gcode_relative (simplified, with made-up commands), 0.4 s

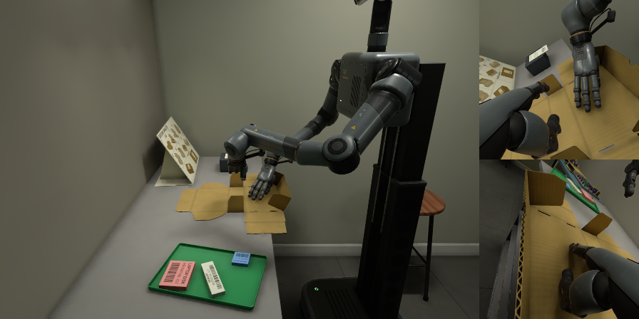R 409 -155 810, 1 -1 -100, 59 81 0, 57, tips 26 76 96, 33 144 96, 6 154 100, -22 144 96. L 534 25 951, -7 4 -100, -7 100 4, 60, tips 25 -71 104, 33 -143 96, 6 -153 102, -22 -144 97. Base. Camera 594 1114 1462, -4 -94 -35, -100 5 -2

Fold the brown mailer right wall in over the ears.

T1 G91 G1 X0.0 Y0.0 Z0.0 A0.0 B0.0 C0.0 S63.8
T2 G91 G1 X4.3 Y-0.2 Z-5.5 A0.0 B0.0 C0.0 S60.2
T2 M100 (thumb) -7.6 48.6 19.5
T2 M100 (index) -5.4 45.0 26.7
T2 M100 (middle) 0.0 51.7 23.3
T2 M100 (ring) 4.6 46.0 24.0
